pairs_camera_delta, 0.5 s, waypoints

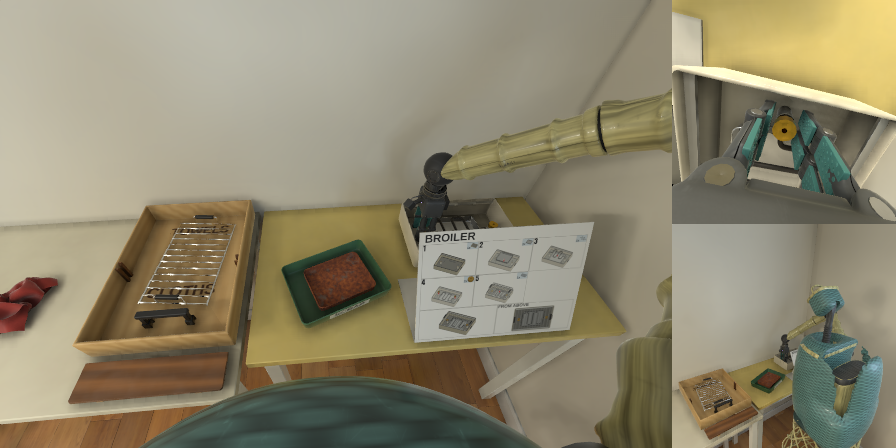R 277 14 933, 1 68 73, -1 -73 68, 33. Base. Head -4 47. Camera 766, 0 -68 -73

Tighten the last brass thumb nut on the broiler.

position x=+0 y=+1 z=+0 rotation rx=-0.7 ry=-41.4 rz=-43.6 | base forward=+0 left=+0 turn_left=+0.0 | head pan=+0.0 tilt=+0.1
